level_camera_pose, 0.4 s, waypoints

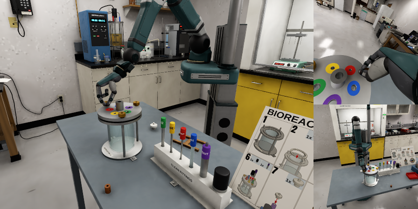R -215 276 749, 3 95 -32, -98 -4 -21, 0, tips 21 39 121, 19 53 122, 7 45 62. Base. Camera 478, 0 35 94, 100 -1 0
R446569437503595468402496479000t500500500i500500500m500500500 B500500500

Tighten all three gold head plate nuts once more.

R446569439503595468402496480000t498523490i503475488
